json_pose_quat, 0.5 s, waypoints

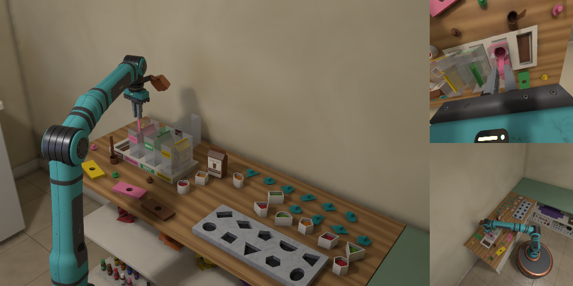R 529 458 222, 0 0 -100, -35 94 0, 13. Base. Camera -104 -1220 1103, 45 74 -50, 86 -51 2
{"arm": {"position": [0.529, 0.458, 0.222], "rotation": [0.002, 0.177, -0.984, -0.001], "gripper": 0.013}, "base": [0.000, 0.000, 0.000]}

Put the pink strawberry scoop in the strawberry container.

{"arm": {"position": [0.529, 0.458, 0.148], "gripper": 0.009}}
